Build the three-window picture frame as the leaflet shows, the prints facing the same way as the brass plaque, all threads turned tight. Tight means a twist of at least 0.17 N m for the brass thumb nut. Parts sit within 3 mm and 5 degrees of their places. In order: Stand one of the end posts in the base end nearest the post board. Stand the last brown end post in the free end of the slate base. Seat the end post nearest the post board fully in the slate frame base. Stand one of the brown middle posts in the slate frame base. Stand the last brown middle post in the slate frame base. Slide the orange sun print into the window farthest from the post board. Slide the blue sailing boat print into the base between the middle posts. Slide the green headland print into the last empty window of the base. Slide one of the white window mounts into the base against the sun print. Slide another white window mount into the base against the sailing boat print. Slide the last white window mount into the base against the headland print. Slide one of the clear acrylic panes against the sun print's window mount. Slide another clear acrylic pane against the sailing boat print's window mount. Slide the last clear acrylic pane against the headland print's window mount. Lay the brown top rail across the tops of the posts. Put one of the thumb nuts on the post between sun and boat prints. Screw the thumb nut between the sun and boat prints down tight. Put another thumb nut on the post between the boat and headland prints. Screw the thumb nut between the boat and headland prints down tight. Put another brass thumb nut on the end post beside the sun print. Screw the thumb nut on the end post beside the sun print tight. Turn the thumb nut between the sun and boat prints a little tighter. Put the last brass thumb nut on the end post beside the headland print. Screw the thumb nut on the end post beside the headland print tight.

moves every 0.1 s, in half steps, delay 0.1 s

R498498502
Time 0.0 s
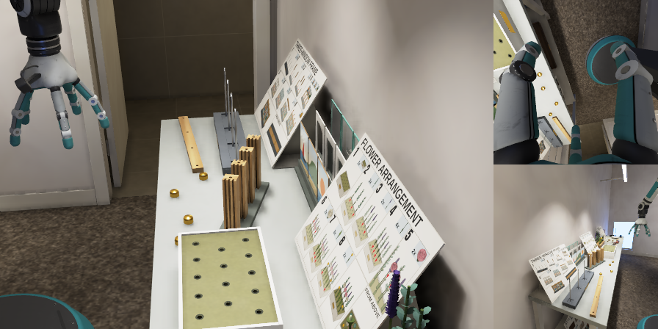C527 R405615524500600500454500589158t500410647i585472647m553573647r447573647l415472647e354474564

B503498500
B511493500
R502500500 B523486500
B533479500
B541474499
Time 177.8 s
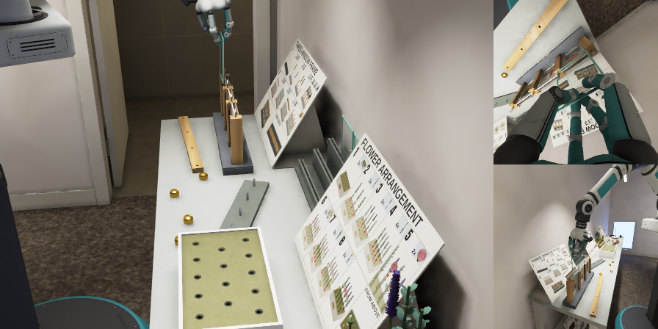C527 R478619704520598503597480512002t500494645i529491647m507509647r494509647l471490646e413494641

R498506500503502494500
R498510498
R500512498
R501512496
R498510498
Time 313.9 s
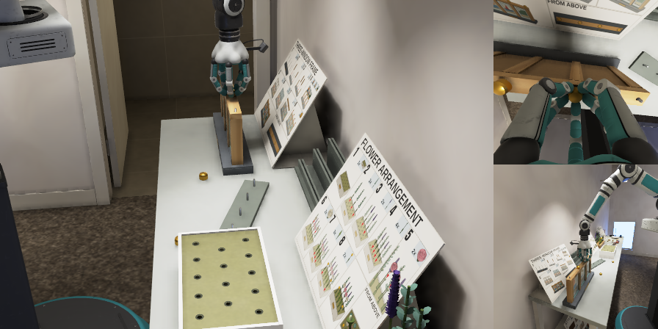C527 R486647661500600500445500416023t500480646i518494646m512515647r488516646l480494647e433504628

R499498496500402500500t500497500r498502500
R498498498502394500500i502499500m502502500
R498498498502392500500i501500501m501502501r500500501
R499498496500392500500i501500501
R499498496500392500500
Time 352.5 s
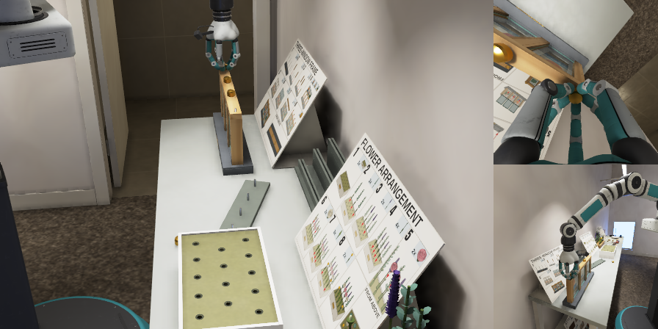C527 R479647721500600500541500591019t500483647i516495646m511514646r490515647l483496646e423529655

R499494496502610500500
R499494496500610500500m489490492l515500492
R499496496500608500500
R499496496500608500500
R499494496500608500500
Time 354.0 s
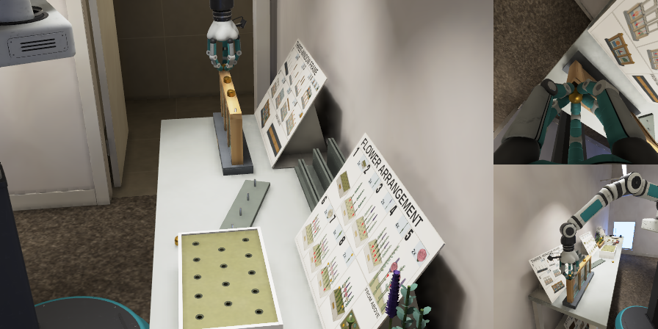C527 R479647721500600500468500405019t500482647i516495647m511514646r490514647l483495646e423529655

R499494496500536498500
hold
R498494498500502500500
hold
Rt500511494i486505492m490491493r511488491
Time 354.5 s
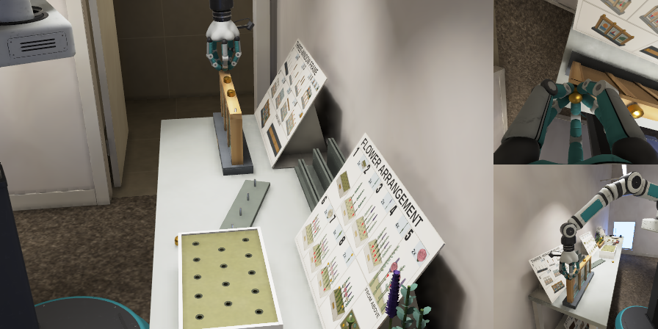C527 R479647721500600500453500412019t500482647i516495647m510514646r490514647l483495646e423529655

R499494496500498500500t500505498i493502497m495496497r506494497l507500497
R499494496500496500500t500499500i500500501m500499500r500499500l500500501
R499494496500488500500i501500500m500501500r500501500l499500500
R498496498500476500500m500501499r500501499
R498498498500456500500t500500499i500500499m500501499r500501499l500500499
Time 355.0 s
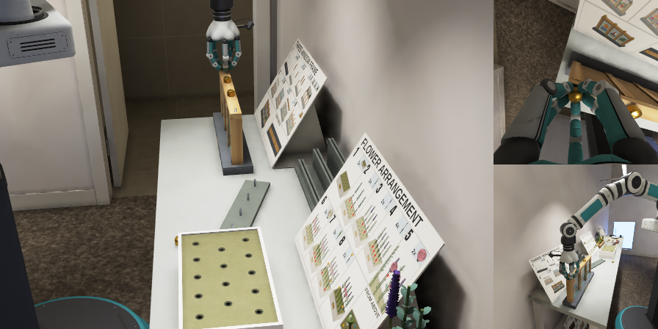C527 R479647721500600500459500409023t500480648i518494648m511515646r488515648l481494647e423529655

R498498498500436500500t500499499i501499499m501501499r500501499l499500499
R499498496500416500500t500496500i503498499m503503500r498503500l496499499
R499498496500402500500i504498499
R498498498500394500500i503499500m501501500l498499500
R498496498500392500500m500500501
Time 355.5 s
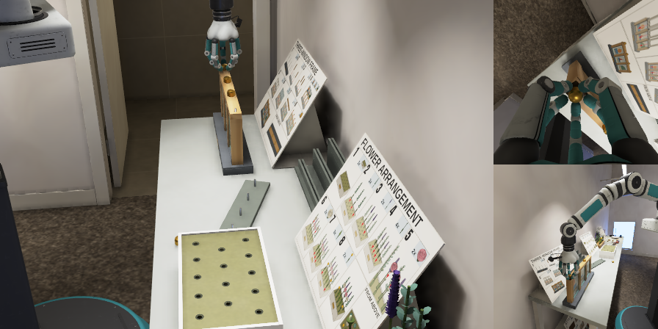C527 R479647721500600500528500404030t500477647i521493646m513518646r487518647l478493646e423529655

R498496498500392500500
R501498496500392500500t500501499
R499498496500392500500
R498498498500392500500
R498496498500392500500
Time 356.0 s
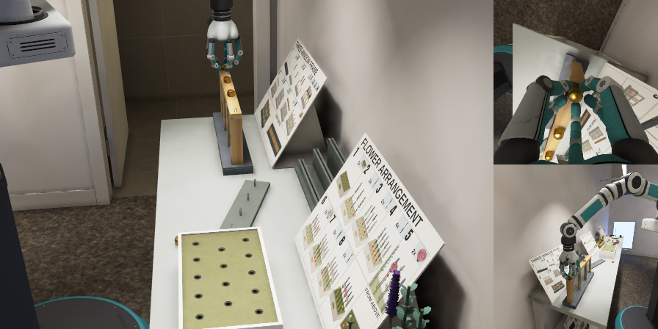C527 R479647721501600500596499472030t500477646i522493647m513518647r486519647l478493646e423529655

R498498498500392500500
R499498496500392500500
R499498496500392500500
R500496498500392500500
R500496498500392500500
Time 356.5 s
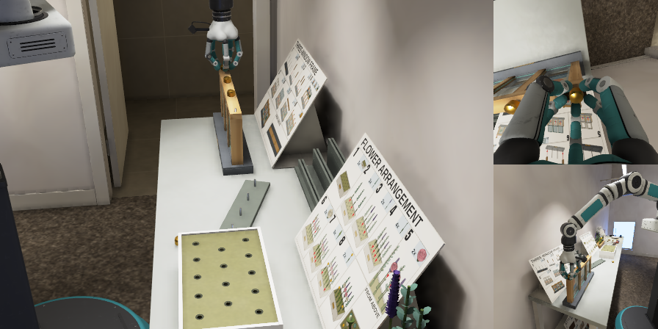C527 R479647721500600500568500573029t500477646i522493647m513518647r486519647l478493646e423529655

R498498498500392500500
R499498496500392500500
R499498496498392500500
R498496498498392500500
R498496498500392500500
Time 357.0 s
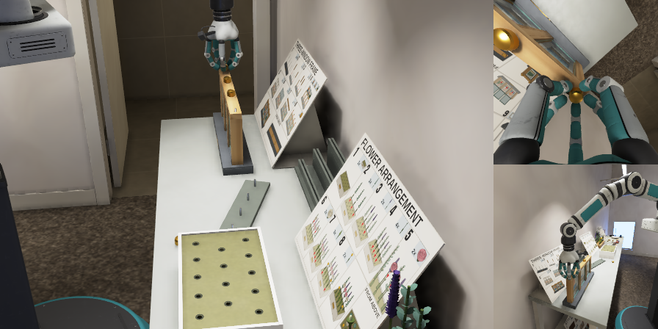C527 R479647721500600500485500599029t500477646i522493647m513518647r486519647l478493646e423529655

R498498498500392500500
R499498496500392500500
R498498498500392500500
R500496498500392500500
R498496498500392500500
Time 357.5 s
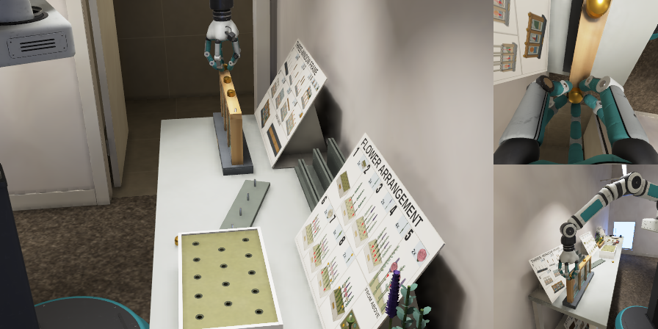C527 R479647721500600500409500541029t500477646i522493647m513518647r486519647l478493646e423529655

R499498496500392500500
R499498496502392500500
R498498498500400500500
R498496498500426500500
R498498498500454500500
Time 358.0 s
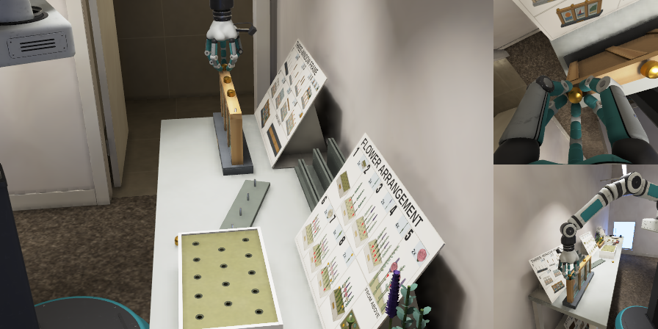C527 R479647721500600500416500446029t500477646i522493647m513518647r486519647l478493646e423529655

R501496496500478500500
hold
hold
R498498498502504500500i499500500r501499499
R498498498502508500500t500503500i496501500m497497500r503496499l503501500
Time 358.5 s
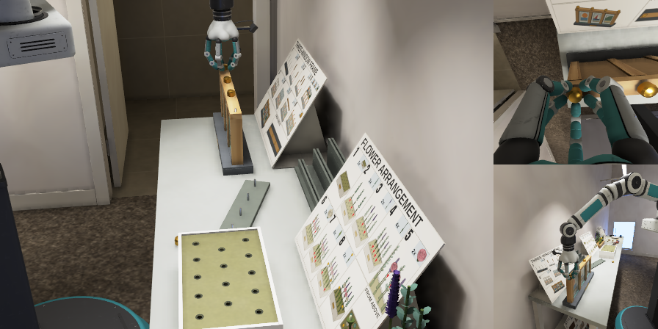C527 R479647721500600500421500439029t500477646i522493647m513518647r487519647l478493646e423529655

R498498498500516500500t500504500i495502500m497496500r503495500l504501500
R498498498500530500500t500504500i495502500m497496500
R498498498500552500500t500504500i495502500m497495500r501498500l504501500
R499498496500572500500t500499500i499500499m499500499r500500499l504501500
R498498498500590500500t500501499i497501498m497498498r502497498l501500499
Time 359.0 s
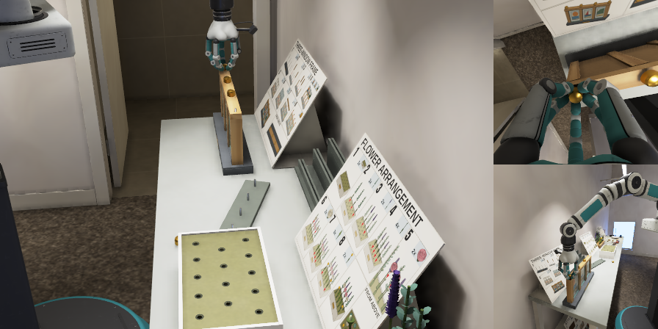C527 R479647721500600500406500465022t500481647i518494648m511515648r489516647l481494647e423529655

R498498498500602500500t500506497i492503496m494493495r506492496l506502496
R498496498500608500500t500510495i486505493m491488492r509488493l512504493
R498496498500608500500t500511494i484506491m489486491r510486491l515504492
R498496498502608500500
R500494498502608500500t500510495
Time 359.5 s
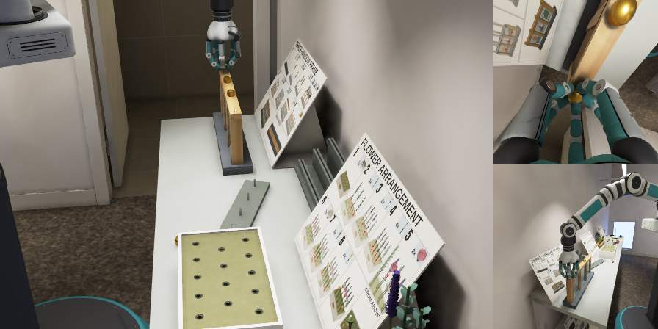C527 R479647721500600500417500556019t500482646i516494646m511513646r490514646l482495646e423529655

R501494496500608500500l514504493
R501494496500608500500
R499494496500608500500
R499494496500608500500
R498496498500608500500
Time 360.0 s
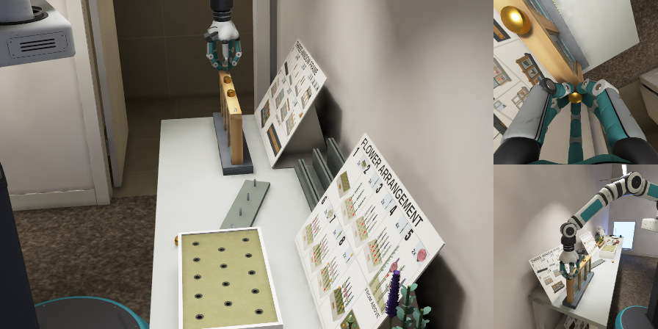C527 R479647721500600501502499600019t500482646i516494646m511513647r490514646l482495646e423529655

R499494496500608500500
R499494496500608500500
R499496496500608500500
R499494496500608500500
R499494496500610500500
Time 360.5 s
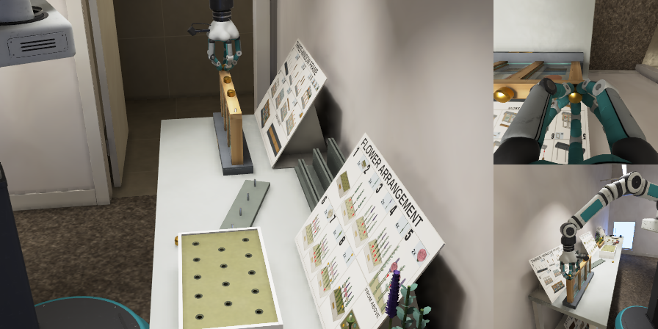C527 R479647721500600500585499553019t500482646i516494646m511513647r490514646l483495646e423529655

R497494495502610500500
R497494495502608500500i485507491m489488491r509486491l513503493
R497494495500608502500
R496494497500608502500
R496494497500608500500
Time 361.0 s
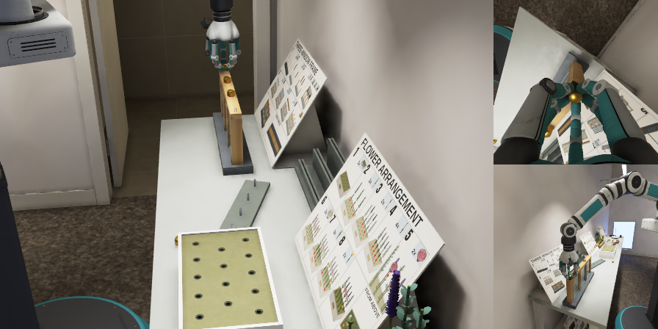C527 R479647721500600500590500457019t500482646i516494647m511514647r490514646l483495646e423529655

R496494497500608500500
R496494497502608500500
R496494497502608500500
R496494497500608500500
R496494497500608500500
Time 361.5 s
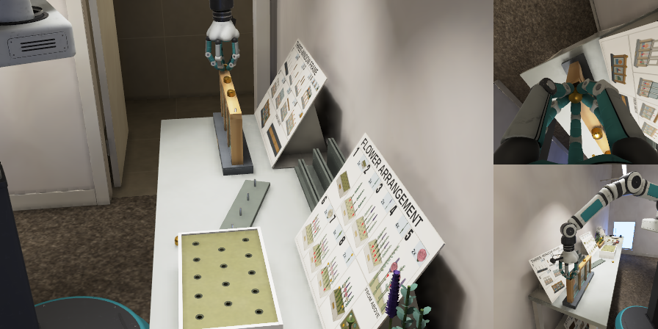C527 R479647721500600500512500401019t500482646i516494647m511514647r490514646l483495646e423529655

R496494497502592500500
R498494498502564500500
R498494498500536500500
R498494498500514500500
Rt500507497i489504494m492491494r507490494l508501496
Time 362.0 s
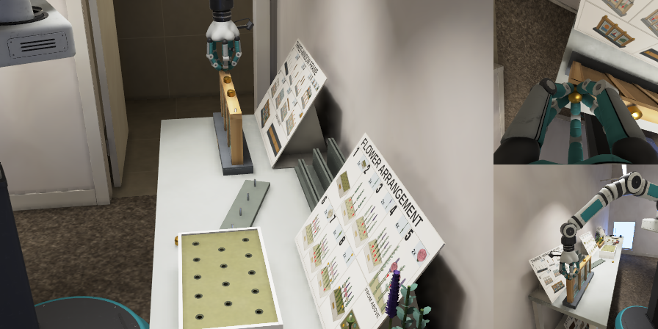C527 R479647721500600500453500412019t500482646i516494647m510514647r490514646l483494646e423529655

Ri488505493r507490493l509502495
Ri489504494m492492494r507491494l508501496
Rt500503498i495502497m496496497r503495497l504501498
R498494500500496500500t500500499i500501500m500499500r501500500l501500500
R498494500500488500500i501500500m501500500r500501500l499500500
R498496498500476500500t500499500m500500499
R498496498500458500500i500499499m500500499r499500499
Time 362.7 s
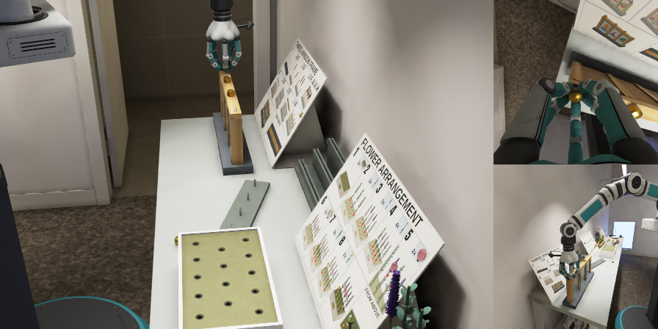C527 R479647721500600500458500409023t500480646i518494647m512515648r489516647l481494647e423529655

R499498496500436500500t500498500i501499499m500501499r499501499l498500500
R499498496500416500500t500497500i502499499m501502499r498502499l497499500
R499498496500402500500t500498500m502502500r499502500l498499500
R498498498500394500500m501501500
R498498498500392500500i502500500m501501500r499501500
